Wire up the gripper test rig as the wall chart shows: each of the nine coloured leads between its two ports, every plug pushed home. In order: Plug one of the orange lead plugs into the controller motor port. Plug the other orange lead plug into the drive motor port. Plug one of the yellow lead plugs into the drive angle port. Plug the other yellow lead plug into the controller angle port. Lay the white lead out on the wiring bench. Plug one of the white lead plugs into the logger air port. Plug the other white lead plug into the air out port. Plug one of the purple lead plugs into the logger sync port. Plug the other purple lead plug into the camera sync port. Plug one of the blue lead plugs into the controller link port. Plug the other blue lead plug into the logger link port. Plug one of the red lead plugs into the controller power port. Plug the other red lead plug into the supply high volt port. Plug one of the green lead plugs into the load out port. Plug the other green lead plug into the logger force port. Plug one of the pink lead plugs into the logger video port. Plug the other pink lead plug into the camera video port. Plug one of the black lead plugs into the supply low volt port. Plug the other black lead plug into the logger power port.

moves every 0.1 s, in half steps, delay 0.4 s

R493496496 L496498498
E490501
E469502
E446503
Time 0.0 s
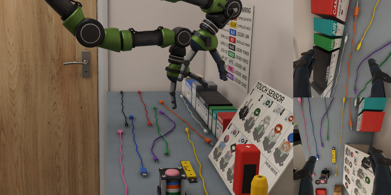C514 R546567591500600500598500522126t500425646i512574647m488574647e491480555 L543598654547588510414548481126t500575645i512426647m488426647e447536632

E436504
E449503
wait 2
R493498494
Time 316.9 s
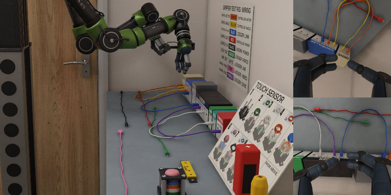C514 R540583707500600500476500597021t500480630i512518631m488518631e458545690 L519576796541591501461516591021t500520629i512482631m488481630e425560777

R496446498e502442500 L498446500e502442500
R498456500e500444500 L498456498e498446500
R498470500e502458500 L498470498e498460500
hold
hold
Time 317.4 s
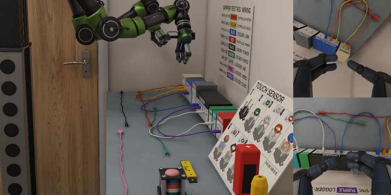C514 R540573707500600500476500597021t500480630i512518631m488518631e458536690 L519565796541591501461516591021t500520629i512482631m488481630e425551777

L498496500
hold
hold
R494500495502504496500 L492506503498494498500
R489506491505510490500 L485518507494488497500
R480516482510520483500 L474540516490476495500
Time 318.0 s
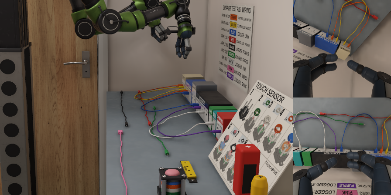C514 R540569707500600500476500597021t500480630i512518631m488518631e458529690 L519561796541591501461516591021t500520629i512482631m488481630e424544777

R472526473512530477500 L463558525484464494500
R463536464517542473500 L453580534479450492500
R458546460519552472500 L442598541474438494500
R452552455521558474500 L437608546474432496500
R450556451522562476500 L435612548474430498500
R449558449524562478500 L437610548476430502500
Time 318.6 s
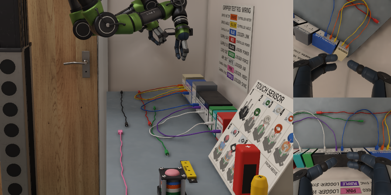C514 R538572704509599505488497599021t500480630i512518631m488518631e451535685 L515568798543590501449523583021t500520629i512482631m488481630e419545778

R449560449526564482500 L437610546475430506500
R447562447525566486500 L439606546477430508500
R445562447525568488500 L439604544479432512500
R443564444525568492500 L446594541483436512500
R443566444524570496500 L452582536485444513500
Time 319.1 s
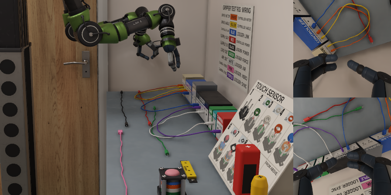C514 R530581697528595511522483596021t500480630i512518631m488518631e438542678 L505587807544590505422535551021t500520629i512482631m488481630e410547779

R443566444524570502500 L463562527489456511500
R443566444524570506500 L472544517491470507500
R445566445521570510500 L485524511
R445566445519570512500 L491510505498492502500
R449562449517566514500
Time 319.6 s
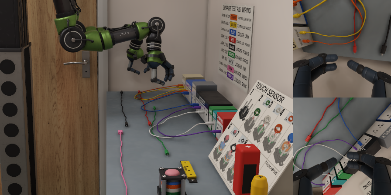C514 R520594686541591511559465572021t500480630i512518631m488518631e424546671 L494608816534594510406533506021t500520629i512482631m488481630e410547781

R454554453515558513500
R465542465511544511500
R474528475509532509500
R485516487
hold
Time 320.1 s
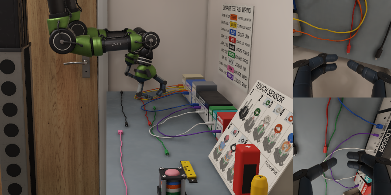C514 R508608674539592504589462527021t500480630i512518631m488518631e416547668 L490613818529595511405530492021t500520629i512482631m488481630e411547782

hold
hold
hold
R498518502499500508500m500501500 L498518496497500508500t500503500i500496500m500497500
R498540504498500518500 L501538494494500516500
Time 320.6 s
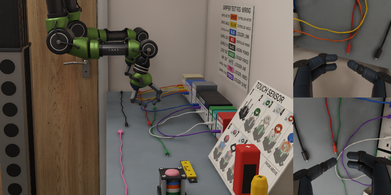C514 R504614671534594502593465509021t500480630i512518631m488518631e416547667 L490613818529595511405530492021t500520629i512482631m488481630e411547782

R499570506497500534500 L503566490489500529500m500497500
R501588508498500544500 L505584488486500539500
R501584508498500546500 L505582490486500539500
R497566506498500540500 L503568494487500533500
R486542501499500528500 L498546496492500523500
R474522498500500518500 L494528497495500514500
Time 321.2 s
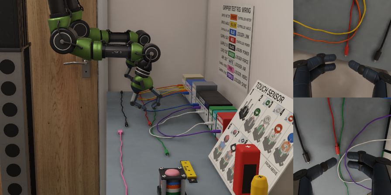C514 R504619671527596501596473508021t500480630i512518631m488519631e421547668 L490618818522597508403523491027t500523629i512479631m488479631e416546784

R464510497 L494512497497500508500
R462502496500500504500
R470500497
R482500498
R494500499
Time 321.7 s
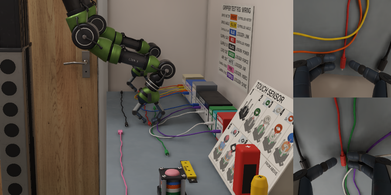C514 R503632672502600500600498509021t500480630i512518631m488519631e439542669 L491632816501600501400501490028t500523629i512478631m488478631e433539790

R502500498
hold
hold
R498498500
R498498500
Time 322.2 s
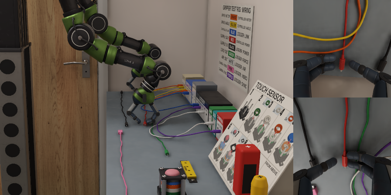C514 R498633672500600500600500509021t500480630i512518631m488519631e435543668 L491633816500600500400500490028t500523629i512478631m488478631e436538791

hold
hold
R500514500500508500500 L498514500
R502526500500514500500 L496526500
R500524500500514500500 L496524500
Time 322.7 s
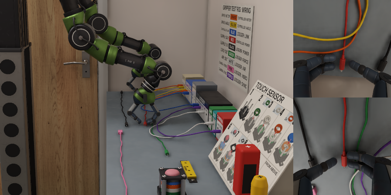C514 R498633671500600500600500509021t500480630i512518631m488519631e436543668 L491633816500600500400500490028t500523629i512478631m488478631e436538791

R500516500 L498516500
hold
hold
Rt500498503 Lt500502503m500500501
hold
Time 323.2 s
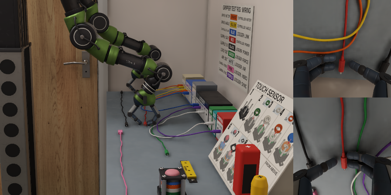C514 R498634671500600500600500503020t500481628i512518631m488519631e438542668 L490634816499600500400499490027t500522628i512478630m488478630e437537792

Rt500501503i500497501m500496501 Lt500499503i500503501m500503501
R500514502t500502502i500496500 Lt500497502i500504501m500504501
Rt500503502i500495501m500495501 Li500504501m500504501
Ri500495500m500495500 L500516500500500498500t500497502i500504501m500505501
Rt500503502i500495500m500495500 Lt500497502i500504501m500504501
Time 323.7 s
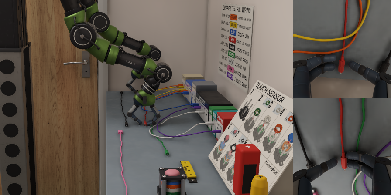C514 R498634671500600500600500502020t500481628i512518630m488519630e439542668 L490634816499600500400499490027t500522628i512478630m488478630e438537792

Ri500495500m500495500 Li500504501m500504501
Rt500497502i500501501m500498501 Lt500498502i500504501m500504501
Rt500503499i500497498m500497498 Lt500498502i500504501m500504501
Rt500509496i500492496m500493496 L498514498t500498502i500504501m500504501
R496514500t500513493i500489495m500489495 Lt500503502i500504501m500501501
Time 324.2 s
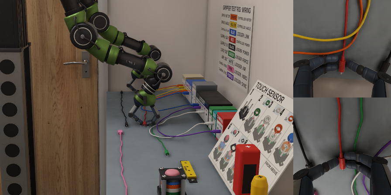C514 R499635672500600500600500502011t500485627i512512630m488513630e439542668 L491635816500600500400500490017t500518627i512484630m488484630e438537792

Lt500503502i500504501m500499501
Rm500490496 Lt500499501i500501500m500502500
Ri500491496m500491496 Lt500493498i500504498m500505498
Lt500488494i500508495m500509495
Lt500488493i500509495m500510495
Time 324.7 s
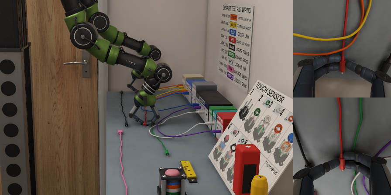C514 R499635672501600500600499502006t500488626i512511629m488511629e439542668 L491635816500600500400500490009t500515627i512489630m488488630e438537792

Lt500489494
Lt500490495
Li500508497
R494510499
hold
